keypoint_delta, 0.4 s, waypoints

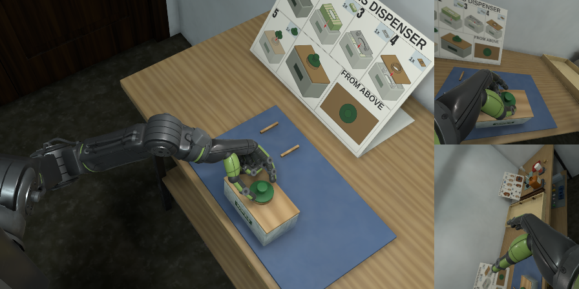R 71 512 94, 60 4 80, 74 34 -58, 96, tips 15 -12 123, 21 106 124, 4 106 125, -13 107 122, -28 104 102. L 87 848 461, 54 62 -57, -73 0 -69, 27, tips 15 -18 124, 16 -75 125, 7 -44 72, -10 -41 63, -21 -39 56. Base. Camera 1741, 0 83 55, 100 0 0

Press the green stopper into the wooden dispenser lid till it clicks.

R500500500t500500500 L499461501497500496504500502t501500500i499500500m500501501r500500503l501501502 B500500500
